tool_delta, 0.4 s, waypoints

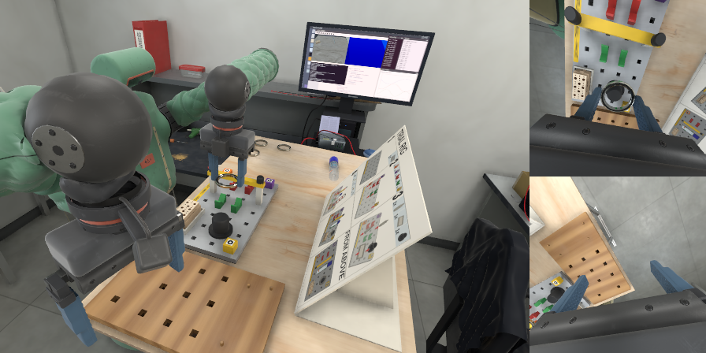R -135 305 220, 0 100 0, -56 0 -83, 110. L -65 356 572, 0 100 1, 95 0 -33, 57. Base. Camera 1581, 3 52 85, 100 -6 0

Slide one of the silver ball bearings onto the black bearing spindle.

R500500500501500500500 L459499559500499499489 B500500500
